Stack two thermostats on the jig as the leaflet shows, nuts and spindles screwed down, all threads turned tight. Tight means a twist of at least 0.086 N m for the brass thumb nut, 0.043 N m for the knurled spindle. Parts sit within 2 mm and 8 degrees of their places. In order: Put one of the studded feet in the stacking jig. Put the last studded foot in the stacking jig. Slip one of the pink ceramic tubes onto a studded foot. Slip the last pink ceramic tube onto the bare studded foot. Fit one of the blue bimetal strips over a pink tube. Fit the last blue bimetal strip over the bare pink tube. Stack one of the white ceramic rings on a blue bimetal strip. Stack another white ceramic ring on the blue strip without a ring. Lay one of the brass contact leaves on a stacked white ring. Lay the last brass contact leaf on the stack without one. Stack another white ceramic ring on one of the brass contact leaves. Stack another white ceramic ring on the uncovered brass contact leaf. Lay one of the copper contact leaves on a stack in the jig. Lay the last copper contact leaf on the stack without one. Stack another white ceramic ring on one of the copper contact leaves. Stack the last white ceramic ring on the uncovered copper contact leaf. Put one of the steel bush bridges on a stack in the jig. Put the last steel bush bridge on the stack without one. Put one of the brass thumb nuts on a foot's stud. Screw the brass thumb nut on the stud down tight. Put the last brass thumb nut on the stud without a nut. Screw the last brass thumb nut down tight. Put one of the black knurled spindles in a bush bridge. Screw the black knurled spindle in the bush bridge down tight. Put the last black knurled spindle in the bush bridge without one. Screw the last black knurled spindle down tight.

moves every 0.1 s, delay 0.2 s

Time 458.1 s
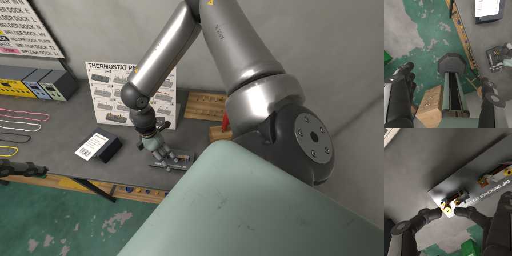C552 R462647330500600499579500439020t500480629i523601631m500518631r477602630e508523360 L415570264501600499561500579126t500576645i523426647m500426647r477426647e401486190 E448552

R501499499500511500500t500504500m500495500
R501499499500526500500t500504500m500495500
R501500499500540500500t500500499m500497498
R501500499500547500500t500502497i500501499m500495496r500499501e504510505
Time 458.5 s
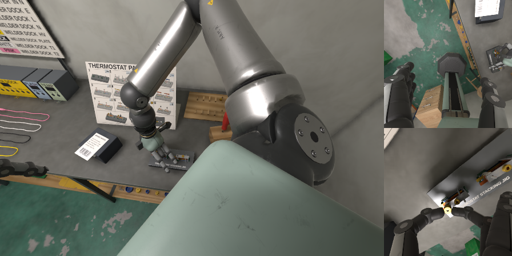C552 R461647330500600499573500432011t500485629i523600631m500513631r477602630e508523360 L415570264501600499561500579126t500576645i523426647m500426647r477426647e401486190 E448552

R500500499500548500500i500499500r500497502
R500500500499549500500t500504498i500499501m500495498r500497503
R500500500499548500500r500497502
R501500499500549500500i500501499r500496503
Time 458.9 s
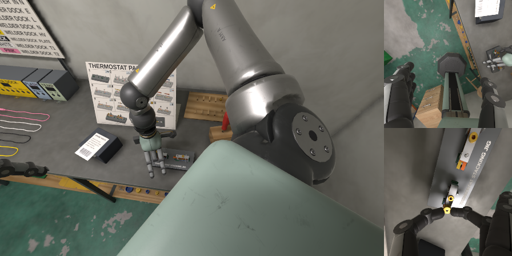C552 R461647330500600500517500401009t500485629i523598633m500511630r477601631e509526361 L415570264501600499561500579126t500576645i523426647m500426647r477426647e401486190 E448552

R501500499500548500500e497501499
R501500499499548500500
R501500499499548500500i500499501r500498502e498500499
R501500499500549500500i500498502
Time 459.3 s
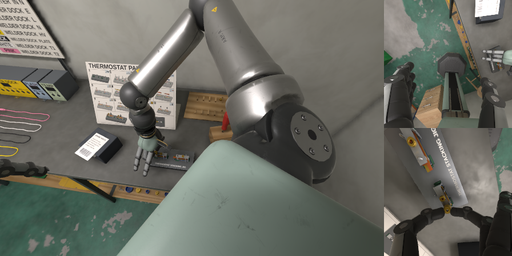C552 R461647330500600500447500415009t500485629i523598634m500512630r477596634e510528362 L415570264501600499561500579126t500576645i523426647m500426647r477426647e401486190 E448552

R501500499500548500500e498501500
R501500499499549500500i500500499r500501499
R501500499499548500500e498500499
R501500499500548500500
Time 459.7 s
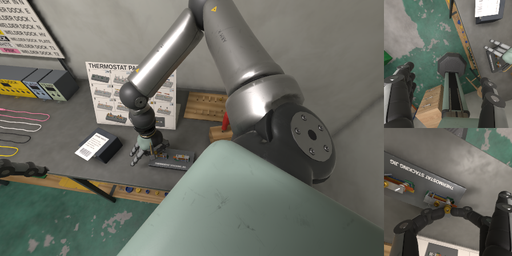C552 R461647330500600500404500472009t500485629i523596635m500512630r477595636e510528362 L415570264501600499561500579126t500576645i523426647m500426647r477426647e401486190 E448552

R501500499500545500500r500499500e499501500
R501500499500532501500
R501500499500517501500
R501500499500507500500
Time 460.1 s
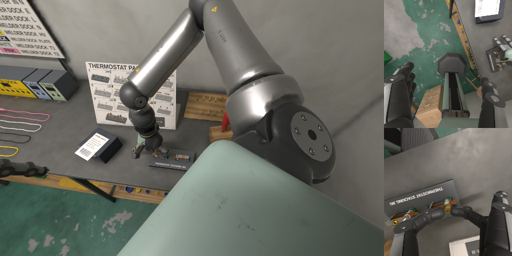C552 R461647330500600500409500542009t500485629i523593637m500512630r477595635e510528362 L415570264501600499561500579126t500576645i523426647m500426647r477426647e401486190 E448552

hold
hold
Rt500502499i500504497m500496499
R500500499500499500500t500501500i500501499m500499500
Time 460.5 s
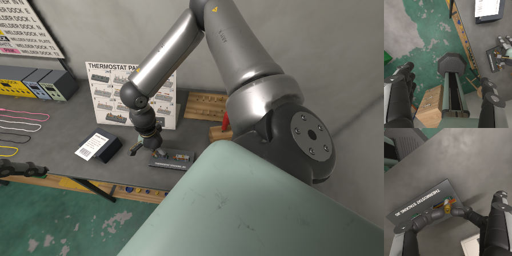C552 R461647331500600500417500556009t500485629i523593637m500512630r477594635e510528362 L415570264501600499561500579126t500576645i523426647m500426647r477426647e401486190 E448552

R500500499500498500500t500499500i500500501m500501500
R501500499500495500500
R501500499500489500500t500498500i500501499m500501500
R500499499500482500500i500500501m500502500
R500499499501467500500t500496500i500498502m500504500
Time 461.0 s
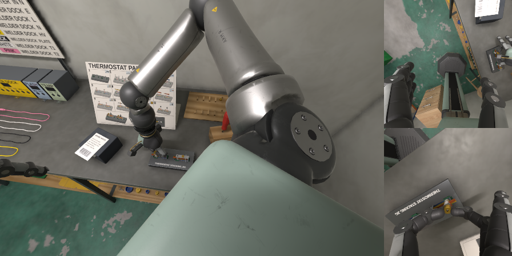C552 R461647331500600500415500553010t500485629i523592638m500512630r477594635e510528362 L415570264501600499561500579126t500576645i523426647m500426647r477426647e401486190 E448552

R500499498501454500500t500497500i500499501m500504500
R500499498501447500500i500505496r500504497
R500499499500447500500i500507494r500506496
R501499499500447500500i500505496r500506496
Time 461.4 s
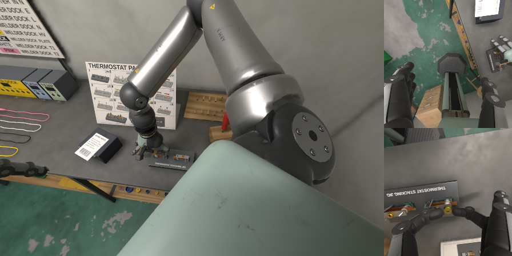C552 R461647330500600500400500508016t500482629i523592638m500516630r477594635e508525361 L415570264501600499561500579126t500576645i523426647m500426647r477426647e401486190 E448552

R501499499501447500500r500504497
R501499499501445500500i500504497r500502498e499500500
R500499499501446500500i500504497e502506503
R501500499500448500500i500504497r500502498
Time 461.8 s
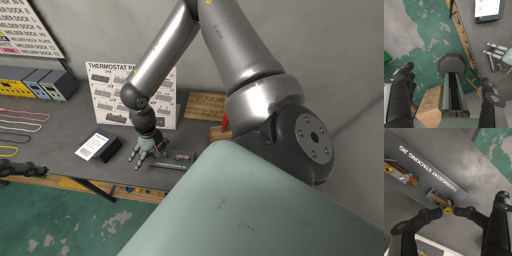C552 R461647330500600500425500434019t500481629i523595636m500517630r477601630e506521358 L415570264501600499561500579126t500576645i523426647m500426647r477426647e401486190 E448552

R501500499501447500500i500504496e498497499
R500499500501446500500i500504496e501503502
R501499499501447500500
R501499499501447500500e497497498
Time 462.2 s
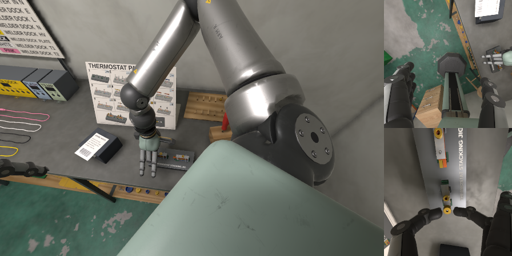C552 R461647330500600500496500400019t500481629i523599632m500517630r477600631e506522359 L415570264501600499561500579126t500576645i523426647m500426647r477426647e401486190 E448552

R501499499501449500500e502504502
R501499500500464500500
R501500500500482500500
R500499499500493500500
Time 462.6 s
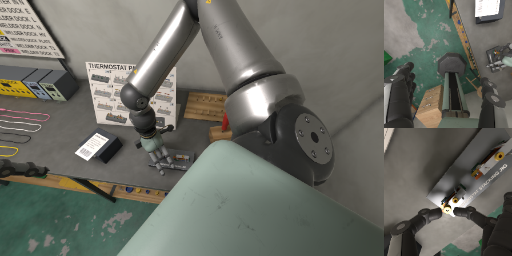C552 R462647330500600500568500427019t500481629i523602629m500517630r477601631e507523359 L415570264501600499561500579126t500576645i523426647m500426647r477426647e401486190 E448552

hold
R500499499
hold
Rt500502500m500499500r500502498
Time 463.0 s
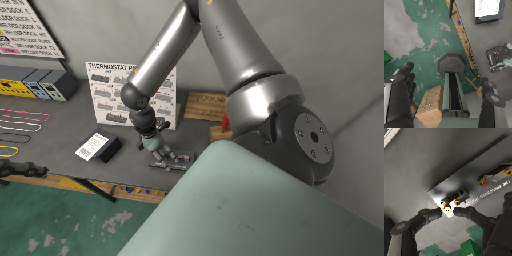C552 R462647330500600499580500440019t500481629i523602629m500517630r477601631e507522359 L415570264501600499561500579126t500576645i523426647m500426647r477426647e401486190 E448552

R501500499500501500500t500505500m500495500
R501499499500502500500
R500499499500505500500t500504500m500495500
R500499499500510500500t500503500m500495500
R501500499500525500500t500500499m500497498r500502498e502507503
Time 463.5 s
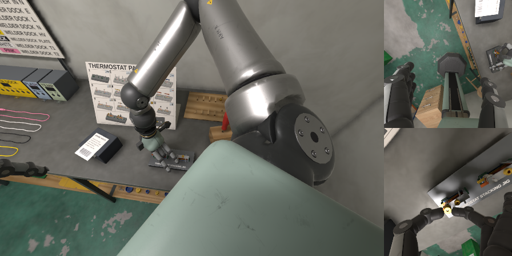C552 R462647330500600499578500438011t500484629i523602629m500513630r477600631e507523359 L415570264501600499561500579126t500576645i523426647m500426647r477426647e401486190 E448552

R501500499500540500500t500501498i500497503m500495497r500500499
R501500499500548500500t500503498i500496503m500494497r500499500
R500500499500548500500i500495504m500495498
R500500499500549500500i500495504r500501499e503509504
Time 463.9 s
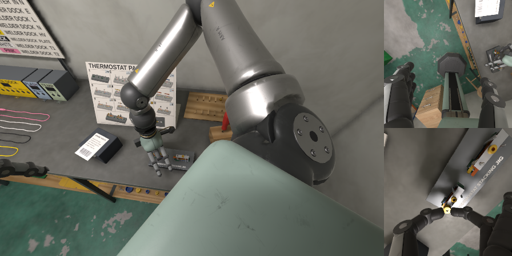C552 R461647330500600499544500410010t500484628i523601630m500512630r477598633e508525360 L415570264501600499561500579126t500576645i523426647m500426647r477426647e401486190 E448552

R500500500499549500500
R501500500499549500500i500497502
R501500499500549500500e498502500
R501500499500549500500e497499499
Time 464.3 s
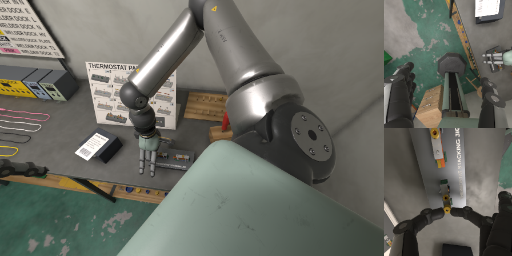C552 R461647330500600499472499404009t500485628i523596635m500512630r477595636e510527362 L415570264501600499561500579126t500576645i523426647m500426647r477426647e401486190 E448552

R501500499499548500500
R501500499499549500500e500500500
R501500499500548500500
R501500499500548500500e498500500
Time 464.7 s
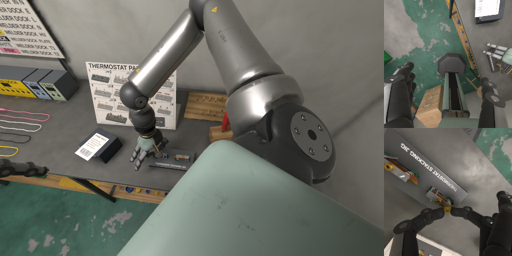C552 R461647330500600499415500447009t500485628i523594635m500512630r477595636e510528362 L415570264501600499561500579126t500576645i523426647m500426647r477426647e401486190 E448552

R501500499499548501500
R501500500499549501500e501500500
R501500499500546500500
R501500499500531500500
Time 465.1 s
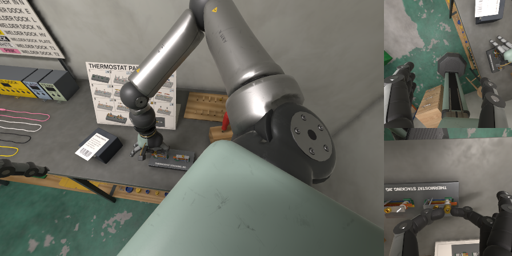C552 R461647330499600499402500517009t500485628i523594635m500512630r477595636e510528362 L415570264501600499561500579126t500576645i523426647m500426647r477426647e401486190 E448552

R500500499500516500500
R501500499500506500500
hold
hold
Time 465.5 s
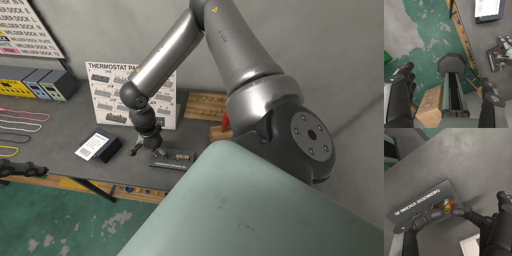C552 R461647331500600500416500555009t500485628i523594635m500512630r477595636e510528362 L415570264501600499561500579126t500576645i523426647m500426647r477426647e401486190 E448552

Rt500501499m500497499r500502499
R500500499500499500500t500501500m500499500r500501500
R500500499500497500500t500499500m500501500
R501500499500495500500
R501500499500490500500t500498500m500502500
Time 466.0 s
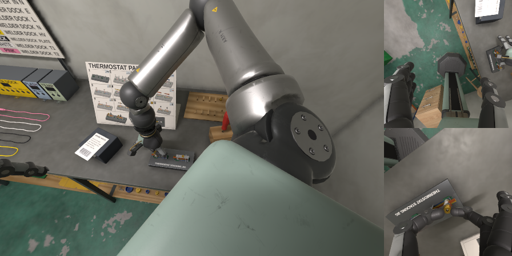C552 R461647331500600500416500555009t500485628i523594635m500512630r477596635e510528362 L415570264501600499561500579126t500576645i523426647m500426647r477426647e401486190 E448552

R500500499500482500500t500498500m500502500
R500499498501467500500t500497500m500504500
R500499498501453500500m500504500
R500499499501447500500i500503498r500504497
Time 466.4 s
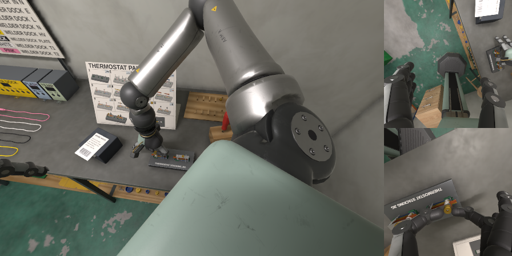C552 R461647330500600499407500535013t500483628i523594635m500514630r477594636e510527362 L415570264501600499561500579126t500576645i523426647m500426647r477426647e401486190 E448552

R500499499500446500500i500506496r500506495
R501499499500446500500i500506496r500505496
R501499499501448500500i500504496r500504496
R501499499501447500500i500502498r500504496e499500500
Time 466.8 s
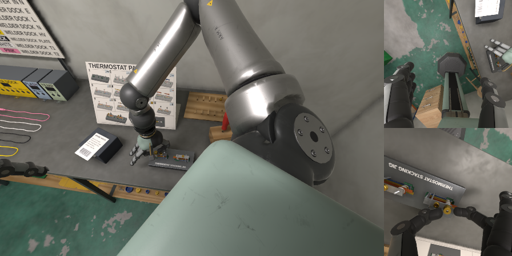C552 R461647330500600499409500458018t500481628i523599632m500517630r477598634e507523360 L415570264501600499561500579126t500576645i523426647m500426647r477426647e401486190 E448552

R500499499501446500500i500502498e502506503
R501499499501447500500r500503498
R501499499501447500500e497497498
R500499499500447500500r500504496e502503502
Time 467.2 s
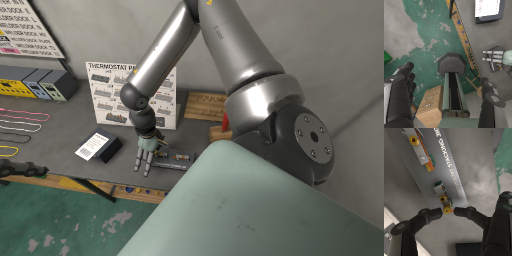C552 R461647330500600500467500405019t500481628i523600632m500517630r477598633e507523359 L415570264501600499561500579126t500576645i523426647m500426647r477426647e401486190 E448552

R501499500500447500500r500503497
R501500500501447500500e497497498
R501500499501449500500e501503502
R501499499501465500500e503507504
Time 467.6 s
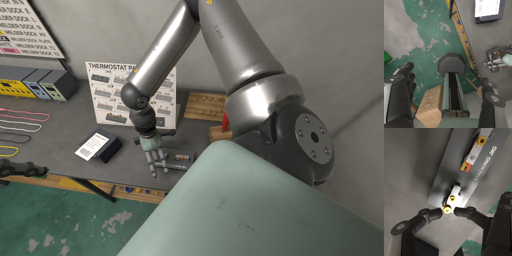C552 R462647330500600499545499411019t500481628i523601631m500517630r477602630e507522359 L415570264501600499561500579126t500576645i523426647m500426647r477426647e401486190 E448552

R501499499501483500500
R500499499500493500500
hold
hold
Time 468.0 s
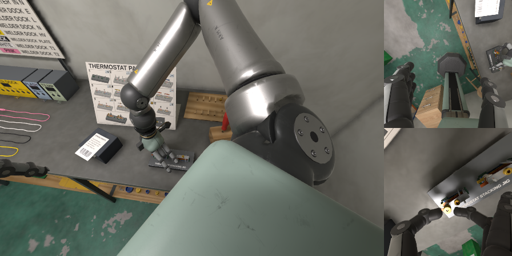C552 R462647330500600500579500439019t500481628i523601631m500517630r477602629e507523360 L415570264501600499561500579126t500576645i523426647m500426647r477426647e401486190 E448552

hold
Rt500503501i500502498m500497501
R501500499500502500500t500505501m500496501
R501500499500505500500m500495500
R501499499500511500500t500504500m500495500
R501499499500526500500t500499500m500495500
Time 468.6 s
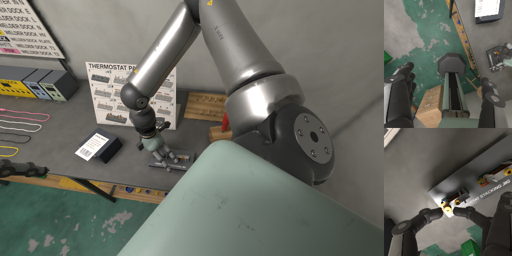C552 R461647330500600499579500438015t500483629i523601631m500515631r477602629e507523360 L415570264501600499561500579126t500576645i523426647m500426647r477426647e401486190 E448552

R501499499500540500500t500500498i500502498m500497498
R500500499500547500500t500502498i500500499m500496497r500497503
R500500499500548500500t500504498i500499500m500496497r500495504e503510504
R500500500499548500500r500494505
